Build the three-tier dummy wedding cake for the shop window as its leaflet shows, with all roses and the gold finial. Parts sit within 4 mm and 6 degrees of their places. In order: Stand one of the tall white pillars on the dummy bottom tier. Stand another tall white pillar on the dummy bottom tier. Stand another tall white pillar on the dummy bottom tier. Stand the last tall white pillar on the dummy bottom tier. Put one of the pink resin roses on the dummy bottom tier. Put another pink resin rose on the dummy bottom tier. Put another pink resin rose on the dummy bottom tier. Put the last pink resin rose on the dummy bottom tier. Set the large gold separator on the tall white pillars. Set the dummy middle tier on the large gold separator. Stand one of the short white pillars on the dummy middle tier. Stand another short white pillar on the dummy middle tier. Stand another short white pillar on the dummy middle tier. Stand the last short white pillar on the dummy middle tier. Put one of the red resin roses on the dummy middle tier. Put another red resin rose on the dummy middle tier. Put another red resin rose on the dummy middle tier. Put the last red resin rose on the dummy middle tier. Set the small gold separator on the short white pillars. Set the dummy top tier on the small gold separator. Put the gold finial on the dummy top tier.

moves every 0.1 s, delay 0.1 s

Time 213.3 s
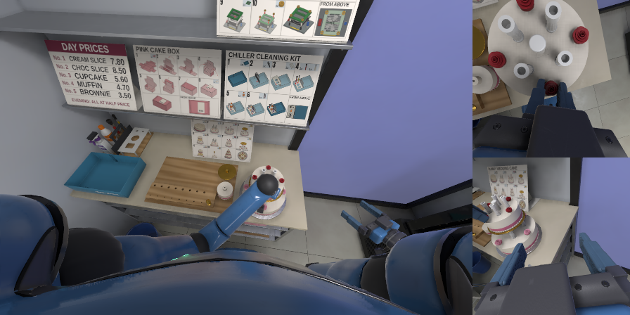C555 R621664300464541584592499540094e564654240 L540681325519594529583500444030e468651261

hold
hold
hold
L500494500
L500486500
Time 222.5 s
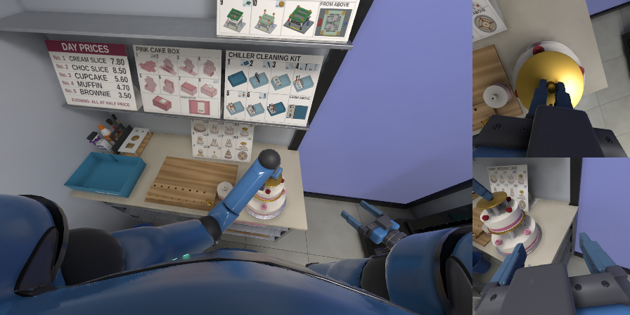C555 R621664300464541584592499540094e564654240 L542668341520594527579500439018e478645274

hold
hold
hold
L500497500
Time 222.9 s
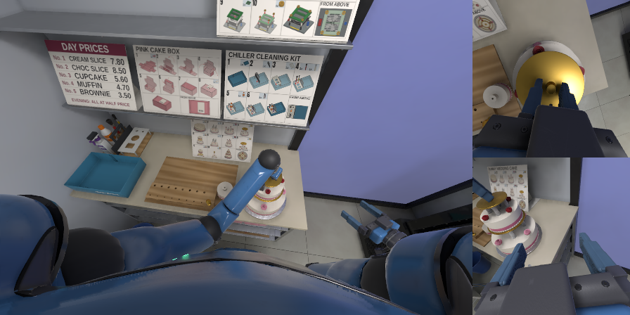C555 R621664300464541584592500540094e564654240 L542669341520594527579500439031e477645274

L500491500
L498483500
L491473501
L481473502500500500509
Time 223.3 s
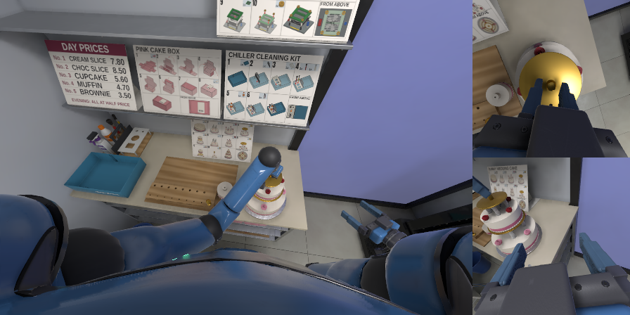C555 R621664300464541584592499540094e564654240 L541663341521594527579500439031e478644275

L467493503502497499500
L456514503504495498500
L451524504504495497500
L452526504504496497500
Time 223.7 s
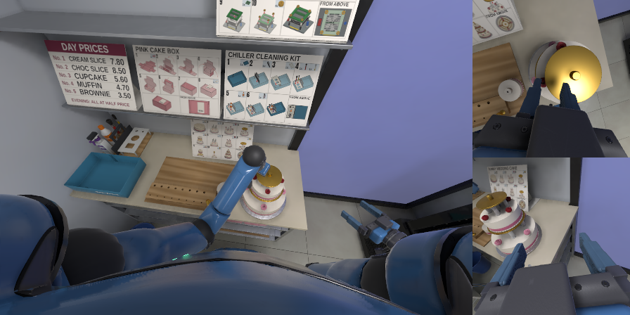C555 R621664300464540584592500540094e564654240 L526663342521592532582500443040e471648272

L453527504504496498500
L453527504504495498500
L454528504503495498500
L455528504503496498500
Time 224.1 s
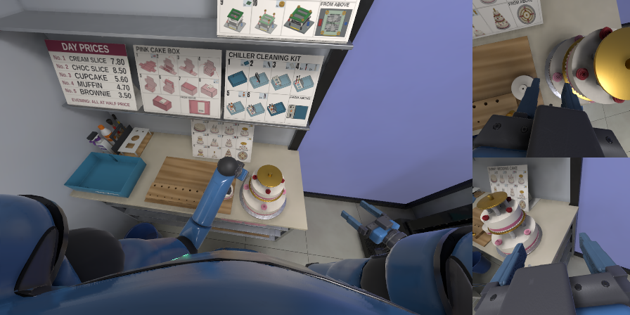C555 R621664300464541584592499540094e565654240 L505675344523590538586500449040e457653260

L455530504504495498500
L460534503504495498500
L472542502
L485548501
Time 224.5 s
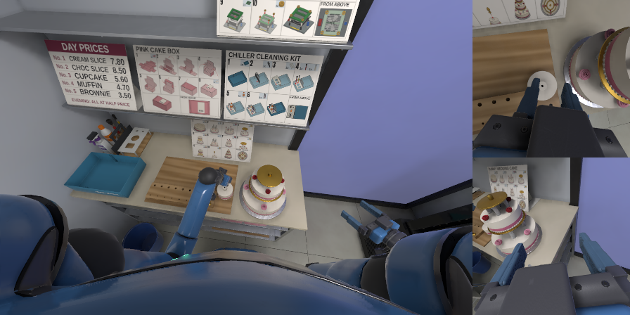C555 R621664300464541584592499540094e565654240 L487689346523587544589499454040e449654247

L494549500
L499543500
L501530500
L501517500
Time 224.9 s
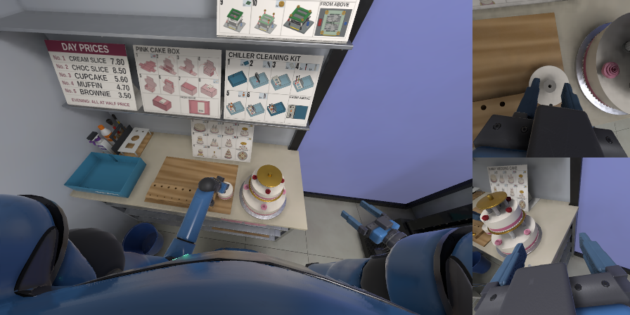C555 R621664300464541584592500540094e564654240 L484709346523587544589500454040e448654244

L500507500
hold
hold
L500506500
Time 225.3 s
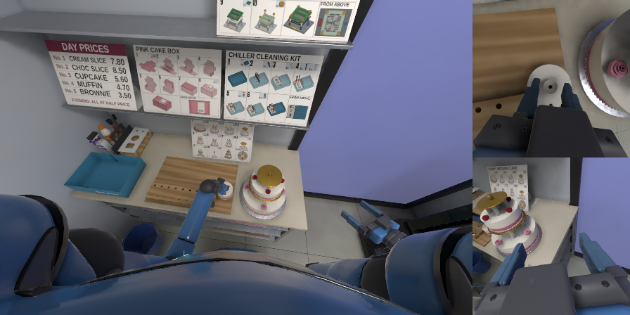C555 R621664300464541584592499540094e565654240 L484712346523587544589500454040e448654244

L500513500
L500516499
L500514500
L500509500
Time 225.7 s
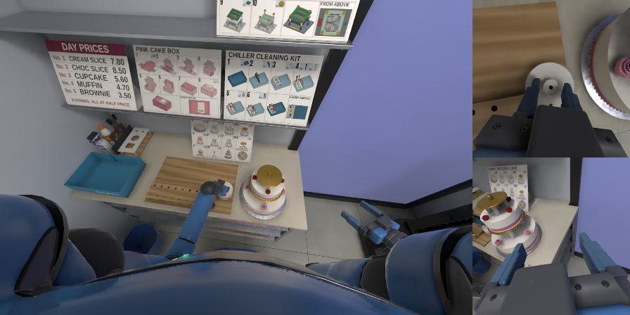C555 R621664300464541584592500540094e564654240 L484717346523587544589500454040e448655244

hold
hold
L500499500501500500460
hold
